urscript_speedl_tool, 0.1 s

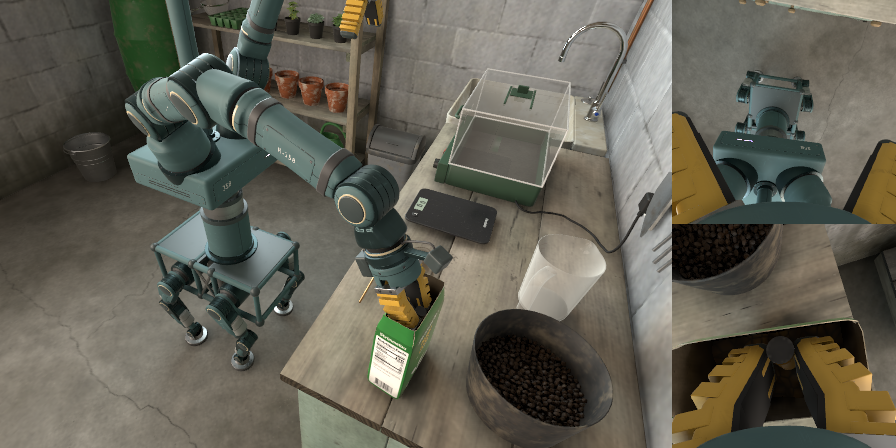R 131 463 362, 41 87 -29, -57 0 -82, 13. L 60 186 855, 0 100 0, -45 0 -89, 87. Camera 635, 2 64 77, 100 -3 0

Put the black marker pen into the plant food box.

speedl(in_tool([0.000, 0.000, 0.000, 0.00, 0.00, 0.00]), a=5) # right
rq_move(159) # right
speedl(in_tool([0.000, 0.000, 0.000, 0.00, 0.00, 0.00]), a=5) # left
rq_move(1) # left
